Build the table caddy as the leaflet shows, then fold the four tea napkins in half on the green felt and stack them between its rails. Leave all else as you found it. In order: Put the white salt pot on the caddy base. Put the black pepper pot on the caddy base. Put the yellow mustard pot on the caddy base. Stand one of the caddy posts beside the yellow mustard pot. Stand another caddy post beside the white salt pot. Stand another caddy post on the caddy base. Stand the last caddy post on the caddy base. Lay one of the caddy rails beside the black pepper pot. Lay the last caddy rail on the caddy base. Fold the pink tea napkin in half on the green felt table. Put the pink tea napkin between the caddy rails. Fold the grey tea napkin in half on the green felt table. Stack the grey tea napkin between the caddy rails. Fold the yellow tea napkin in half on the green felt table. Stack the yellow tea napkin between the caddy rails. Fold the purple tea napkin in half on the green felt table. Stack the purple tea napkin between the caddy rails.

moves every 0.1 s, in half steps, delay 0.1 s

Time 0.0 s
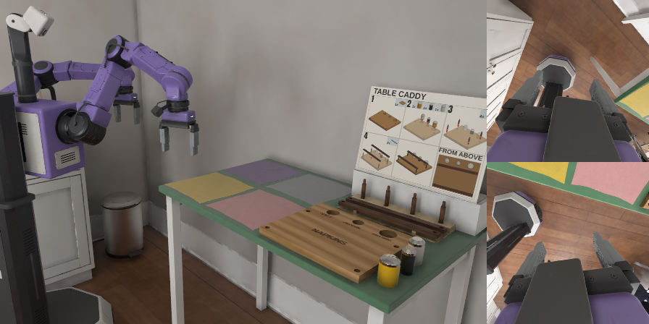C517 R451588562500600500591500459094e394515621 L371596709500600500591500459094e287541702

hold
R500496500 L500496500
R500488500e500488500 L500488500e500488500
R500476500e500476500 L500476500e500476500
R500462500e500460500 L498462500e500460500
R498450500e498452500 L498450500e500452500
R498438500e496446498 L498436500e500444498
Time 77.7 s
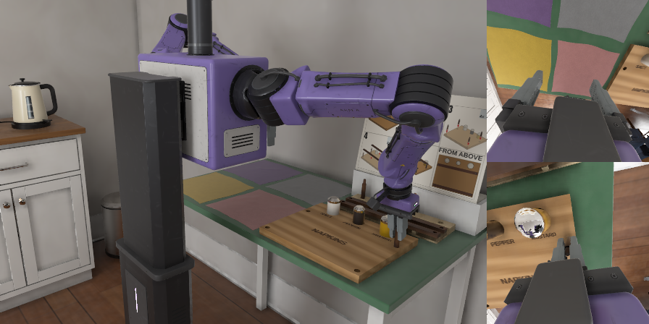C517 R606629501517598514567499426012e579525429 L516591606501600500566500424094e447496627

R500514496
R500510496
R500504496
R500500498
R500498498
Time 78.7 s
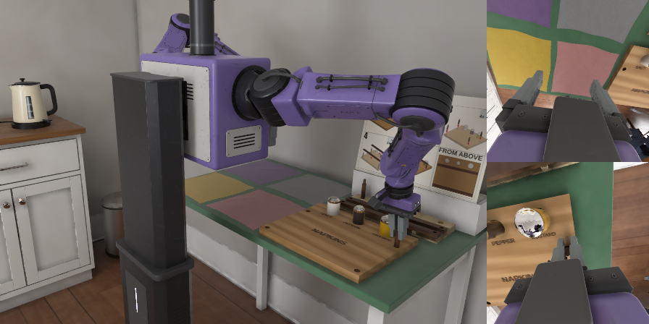C517 R606628501516598514567500426012e578526428 L517591606500600500566500424094e447496627

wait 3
R498502498
hold
hold
R498502498
R498504498
hold
R498506498
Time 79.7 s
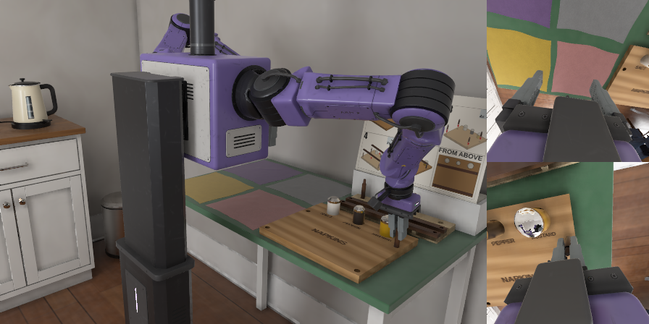C517 R606628501516598514567500426012e578526427 L517591606500600500566500424094e447496627

hold
R500500500500500500500
hold
R500500498
hold
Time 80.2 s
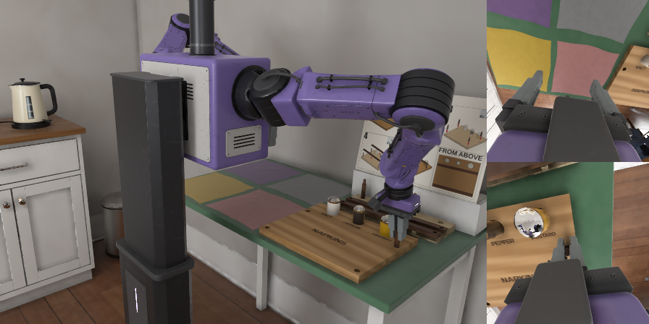C517 R606629501516598514567500426012e578526428 L517591606500600500565500424094e447496627

hold
hold
R498500500498500500524
R498500498
hold
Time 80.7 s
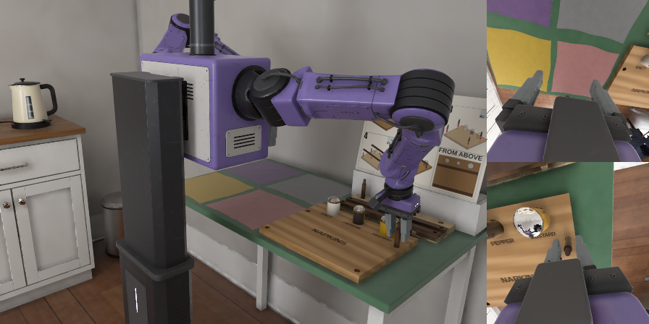C517 R605629501516598514567500426036e578526427 L517591606500600500565500424094e447496627

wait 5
R502498502
hold
hold
hold
R500492500
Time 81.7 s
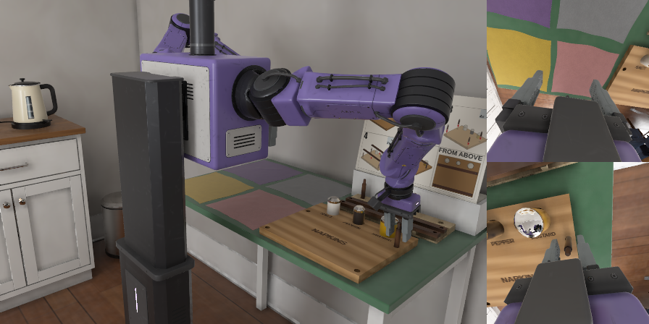C517 R606628501516598514567499426036e578525428 L517591606500600500566500424094e447496627

R500484500
R500470500
R498460500500500502500
R498452506
R497450514
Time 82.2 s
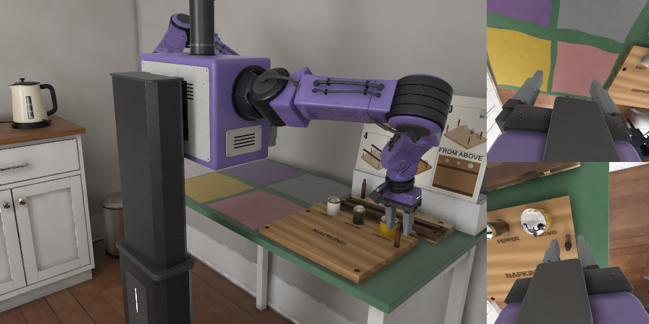C517 R606623501515598514567500426036e575528424 L517591606500600500565500424094e447496627

R497454528
R498462542
R495474560
R492484577
R491494589
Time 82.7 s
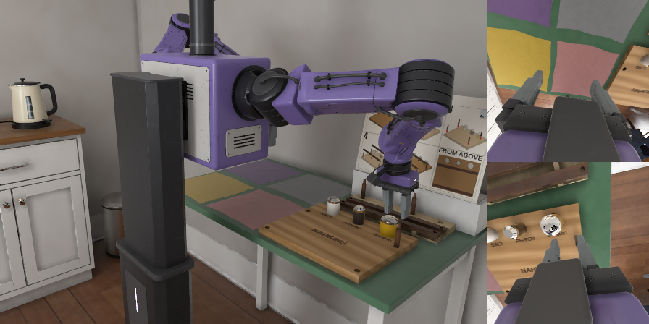C517 R605615509515598513567500426036e578521428 L517591606500600500566500424094e447496627

R491500597e542456612
R489502601e536474610
R489502601
R489502601
R491502601502502500503
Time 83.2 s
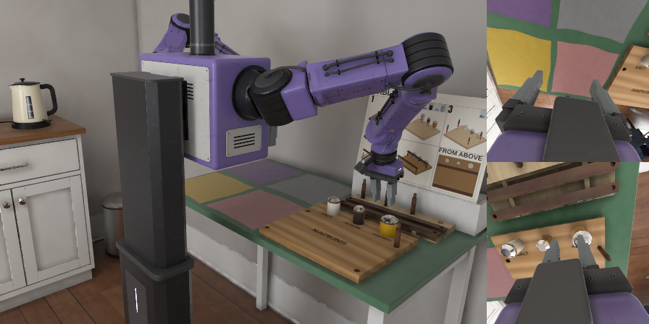C517 R603615530515598513567499426036e587511453 L517591606500600500565500424094e447496627

R491502599
R491502599e503502592
R491502599e501512588
R491502599e497516586
R489502599e492518585
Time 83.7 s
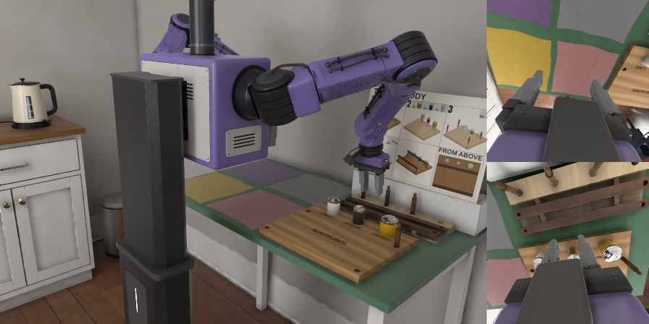C517 R601615551515598513566500425039e588510475 L517591606500600500566500424094e447496627

R489502599
R491504597
R495506590
R500510582
R508516572
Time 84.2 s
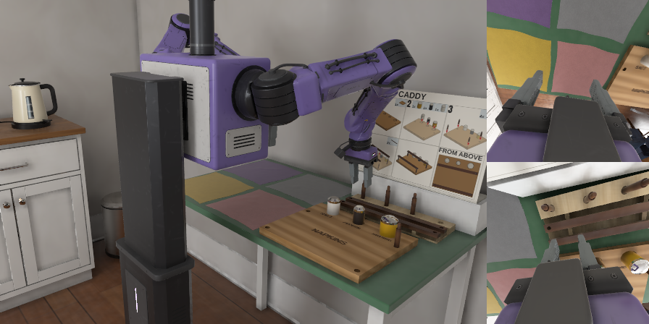C517 R598617572515598513566500425039e585515494 L517591606500600500566500424094e447496627

R513522557
R518528545
R524532535e493550526
R527534527e493548522
R527534523
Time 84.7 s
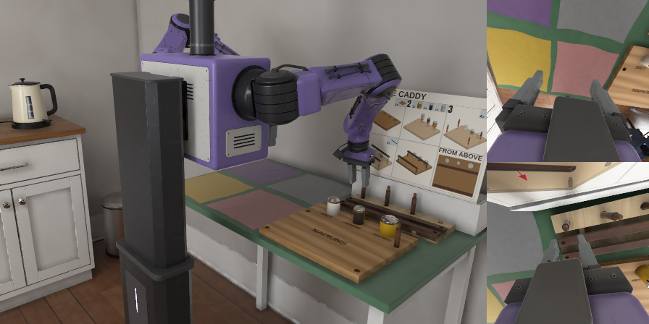C517 R601622584515598513566500425039e582523505 L517591606500600500565500424094e447496627

R527530519
R521526515
R519518511
R513512509
R508508506
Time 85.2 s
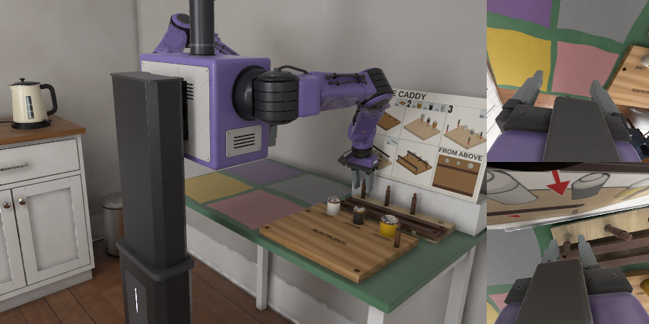C517 R606628588515598513567500425039e580532509 L517591606500600500565500424094e447496627

R504504504
hold
hold
hold
R500500500500500500486
hold
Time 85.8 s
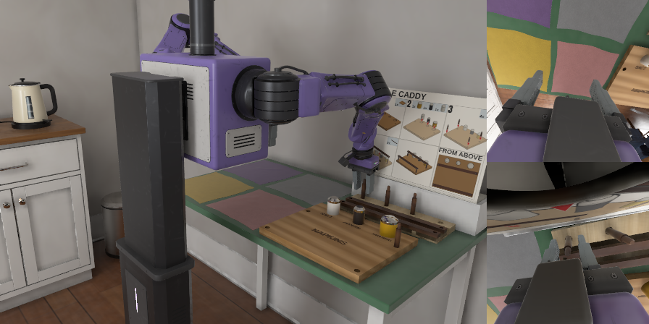C517 R607629588515598514566500425039e579533510 L517591606500600500566500424094e447496627

hold
hold
R500500500500500500475
hold
hold
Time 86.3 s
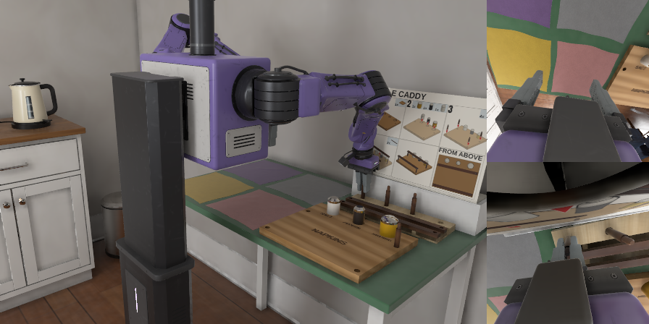C517 R607629589515598514566500425013e579533511 L517591606500600500566500424094e447496627

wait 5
R500496500
R500492500
R500486500
R500480498
R498472498
R496464496
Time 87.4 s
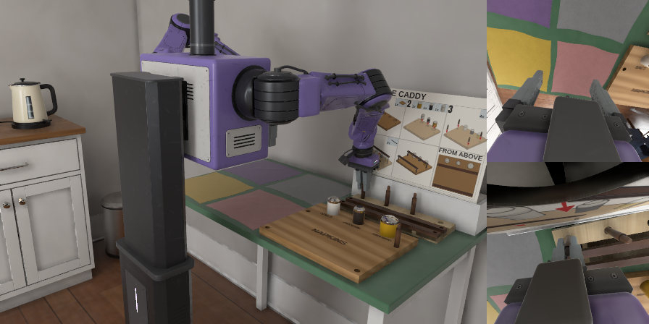C517 R607627589515598514566500425012e579532510 L517591606500600500565500424094e447496627

R488462493
R477460489
R461466484e509458476
R449470479e509458476
R435478473e507458476
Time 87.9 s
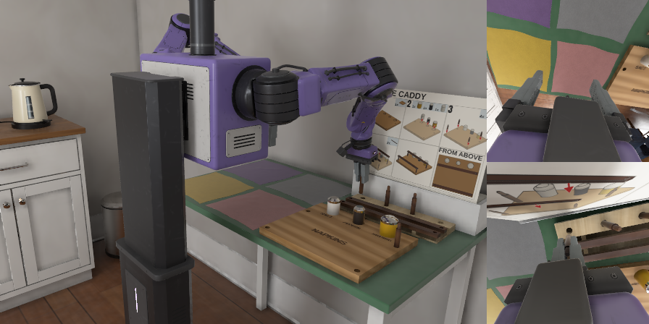C517 R603619587515598514566500425012e581524507 L517591606500600500566500424094e447496627

R424486472
R416492470
R410496469
R410498467e490458497
R410500463e490462497
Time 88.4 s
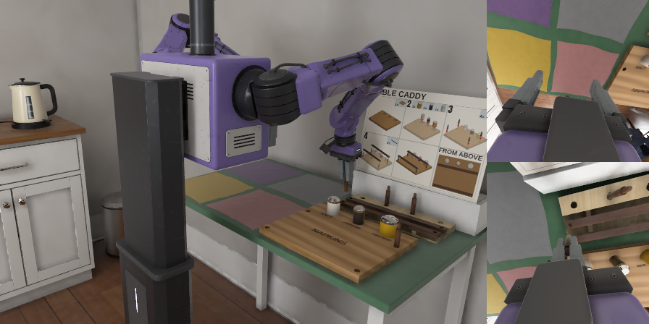C517 R587616581516598514566500425012e581514504 L517591606500600500565500424094e447496627

R416500458e492470496
R417502452
R421502448
R425504444
R433508443e490474499
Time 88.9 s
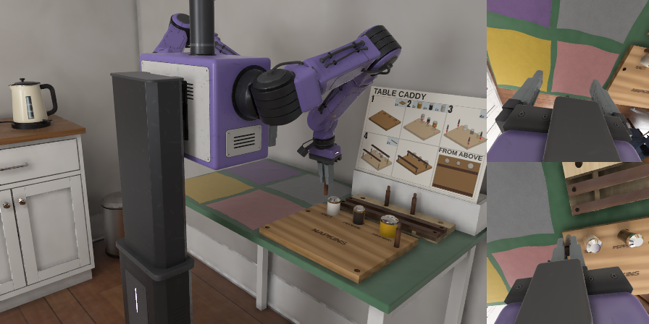C517 R569616571515598514566500425012e578506503 L517591606500600500565500424094e447496627

R439512449e492484500
R452518458e496496504
R462522468
R475524479
R485524487
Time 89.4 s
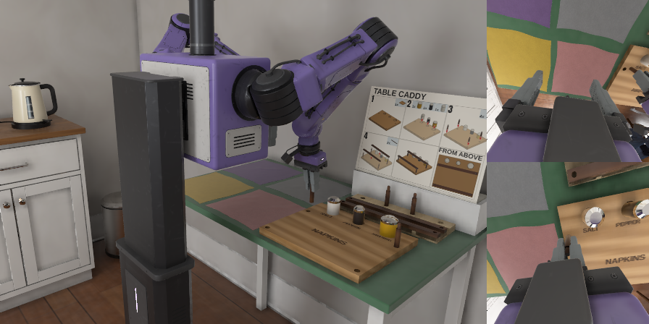C517 R556619561515598514566500425012e576503504 L517591606500600500565500424094e447496627

R494520494
R498516496
hold
R500504500
hold
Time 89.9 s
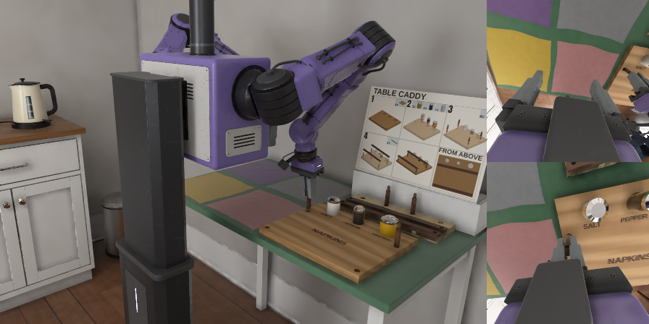C517 R554623559515598513566500425012e576505506 L517591606500600500565500424094e447496627

hold
R500500500
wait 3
R498502498
R498504498
R498506498
R500506498
R500506498
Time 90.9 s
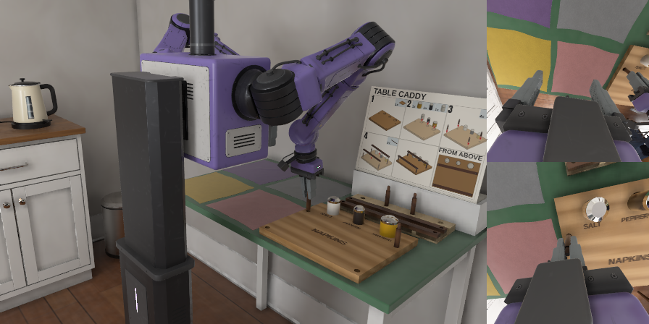C517 R554624559515598513566500425012e576505507 L517591606500600500566500424094e447496627

R500506500
R500508500
R500508500
R500508500
R500508500
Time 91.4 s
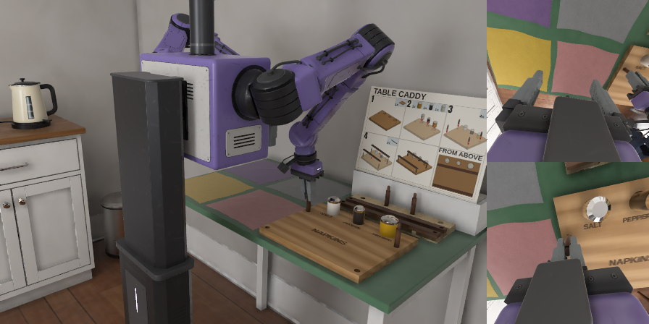C517 R554625559515598513566500425012e576506507 L517591606500600500566500424094e447496627

R500510500
R500510500
R500510500
R500510500
R500510500
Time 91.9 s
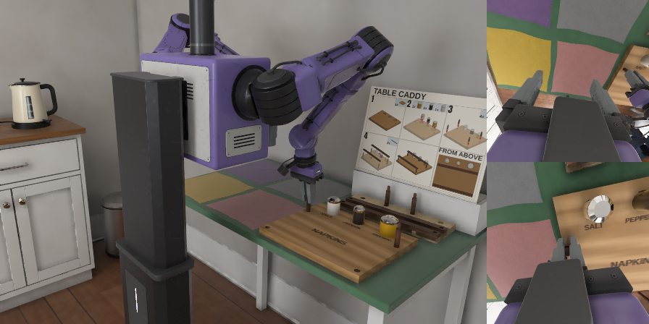C517 R554627559515598513566500425012e576508508 L517591606500600500566500424094e447496627

R500510500
R500510498
R500508498
R500500500
hold
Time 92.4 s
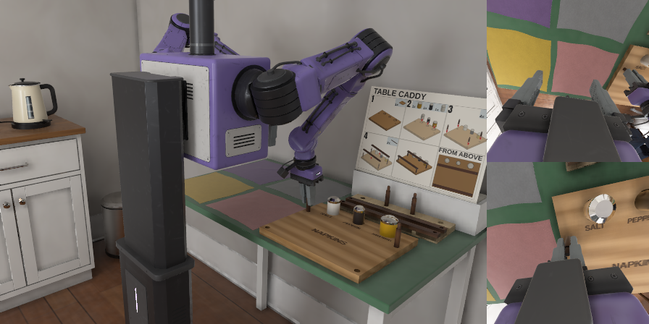C517 R554629559515598514566500425012e576509509 L517591606500600500565500424094e447496627

hold
hold
hold
hold
hold
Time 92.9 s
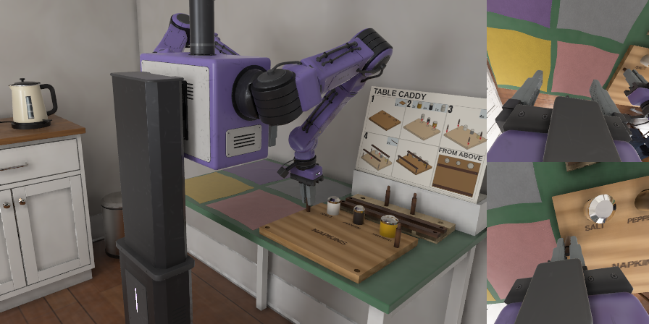C517 R554629559515598513566500425012e576509509 L517591606500600500565500424094e447496627

R500504500
R500506500
R500508498
hold
hold
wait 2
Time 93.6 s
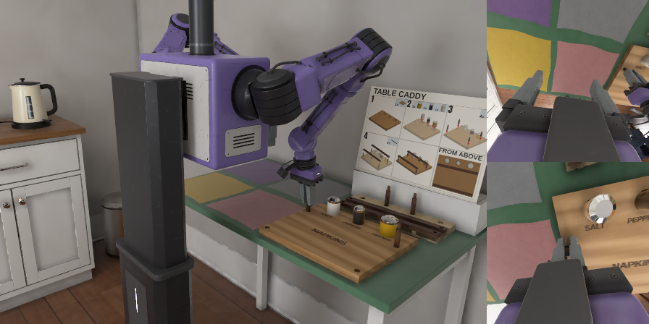C517 R554629559515598514566500425012e576509509 L517591606500600500566500424094e447496627

R500500500500500500524
hold
hold
R500500500
hold
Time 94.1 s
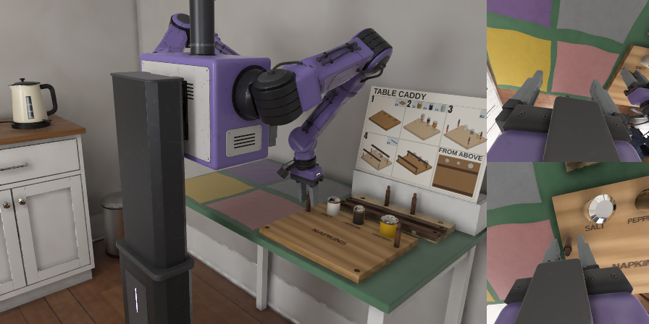C517 R554629559515598514566500425036e576509509 L517591606500600500565500424094e447496627

hold
R500492500
R500482500
R500470500
R500460500
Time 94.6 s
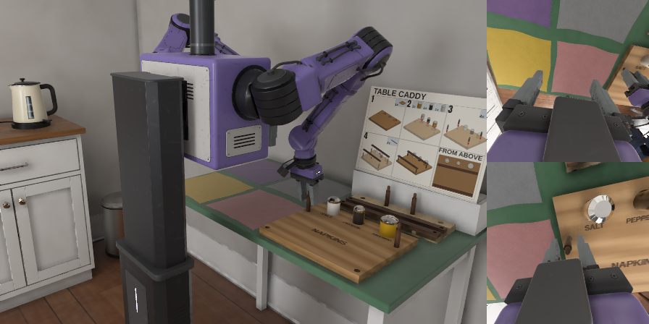C517 R554627559515598514566500425036e576508509 L517591606500600500566500424094e447496627

R506452500
R512448499
R526454503500500502500e510474461
R538462504e516486459
R556474503498500504500e522500457
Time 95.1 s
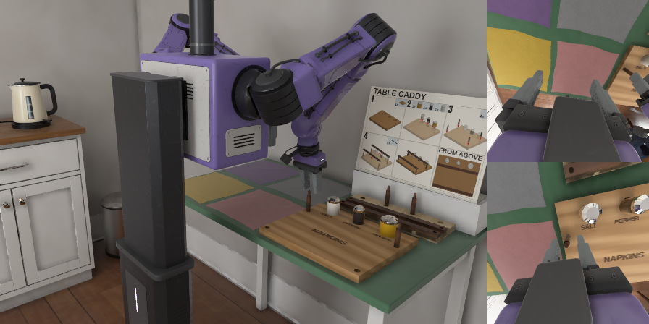C517 R557617559515598514566500425036e576501504 L517591606500600500566500424094e447496627

R570484504496500504500e524508461
R584494506494500504500e526518463
R590500505e526526467
R594504507496500504500
R594504505496500504503
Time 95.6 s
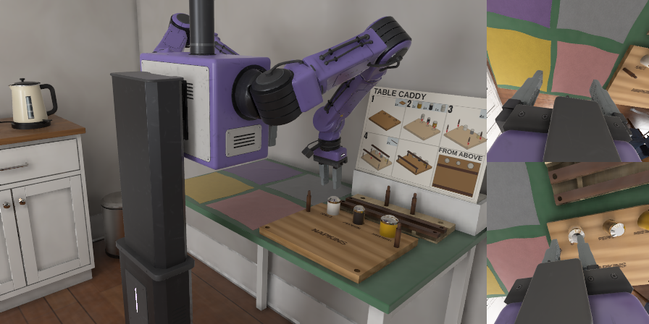C517 R573615560512599511567500425036e581503495 L517591606500600500565500424094e447496627

R594504507496500504500
R594504507496500504500
R594504507e517540485
R594504507496500502500e515542489
R590506505496500504500
